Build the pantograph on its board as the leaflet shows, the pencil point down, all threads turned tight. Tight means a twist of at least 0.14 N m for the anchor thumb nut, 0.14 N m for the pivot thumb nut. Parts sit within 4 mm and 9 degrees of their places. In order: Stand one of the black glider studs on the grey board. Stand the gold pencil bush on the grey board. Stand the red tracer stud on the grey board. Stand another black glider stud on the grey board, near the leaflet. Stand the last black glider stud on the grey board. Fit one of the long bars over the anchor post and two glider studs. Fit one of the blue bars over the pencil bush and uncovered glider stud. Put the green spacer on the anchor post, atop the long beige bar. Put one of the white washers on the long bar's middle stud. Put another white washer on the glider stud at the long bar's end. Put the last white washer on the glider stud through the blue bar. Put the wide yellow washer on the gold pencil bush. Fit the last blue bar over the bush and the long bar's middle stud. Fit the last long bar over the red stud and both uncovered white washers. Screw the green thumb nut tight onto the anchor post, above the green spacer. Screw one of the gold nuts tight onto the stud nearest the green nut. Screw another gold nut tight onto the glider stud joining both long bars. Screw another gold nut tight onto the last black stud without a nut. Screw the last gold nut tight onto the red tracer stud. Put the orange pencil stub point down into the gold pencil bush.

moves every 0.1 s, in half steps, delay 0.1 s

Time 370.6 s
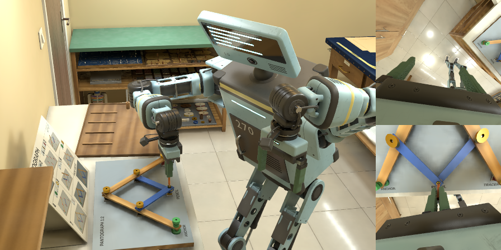C529 R482747598500600499468501595006e453700669 L553678494500600499441501580110e623641524

R500532500
R500534500
R500530500
R500520500
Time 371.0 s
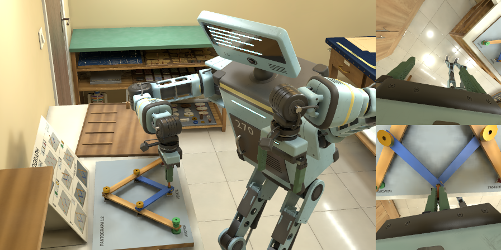C529 R482752598500600499468501595006e453704670 L553678494500600499441501580110e622641524

hold
R500502500
R500502500
hold
R500502500500500500514
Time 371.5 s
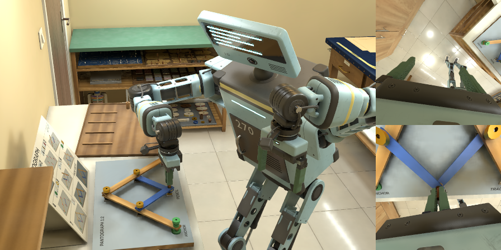C529 R482755598500600499468501595006e453705670 L553678494500600499441501580110e623641524

hold
hold
hold
hold
